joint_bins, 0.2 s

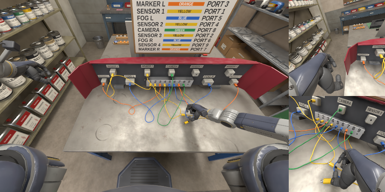R joints 78 93 -136 105 -128 3 -119, 416 -285 834, -1 37 -93, 100 4 0, 15, tips 17 26 106, 17 68 108, 6 43 74, -10 40 66, -22 39 59. L joints 84 73 -53 97 -109 85 -142, 473 446 1104, 19 -32 -93, -87 -50 0, 15, tips 18 -26 106, 17 -69 107, 6 -44 74, -10 -41 66, -22 -40 59. Torso joints 582. Base. Head 0 52. Camera 108 0 1436, 61 0 -79, 0 -100 0

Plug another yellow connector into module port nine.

139 102 145 128 116 156 126 40 128 128 128 128 128 128 128 128 128 128 128 128 128 128 128 128 128 128 128 128 128 128 40 128 128 128 128 128 128 128 128 128 128 128 128 128 128 128 128 128 128 128 128 128
